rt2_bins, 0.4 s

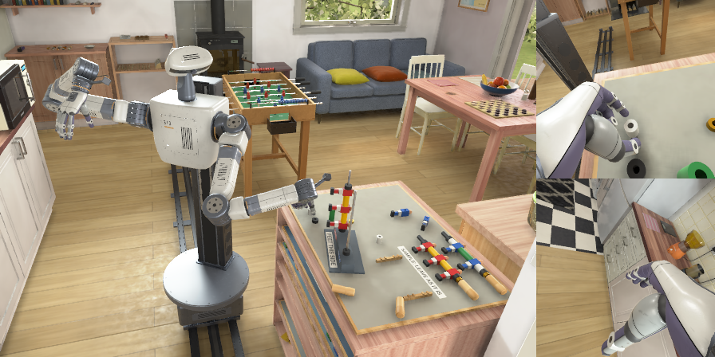R 360 -270 355, 0 0 -100, 100 0 0, 96, tips 15 -12 123, 21 106 124, 4 106 125, -13 107 122, -28 104 102. L 92 543 38, -32 29 -90, 68 74 0, 23, tips 15 -20 125, 15 -73 126, 6 -43 74, -10 -40 66, -21 -39 59. Base. Camera 1413 811 932, -82 -28 -49, -33 94 2

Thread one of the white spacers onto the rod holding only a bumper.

0 128 128 128 128 128 128 0 128 128 128 128 128 128 128 128 128 128 128 128 128 128 128 127 129 125 128 128 128 214 128 122 128 128 133 128 128 128 128 128 128 128 128 128 128 128 128 128
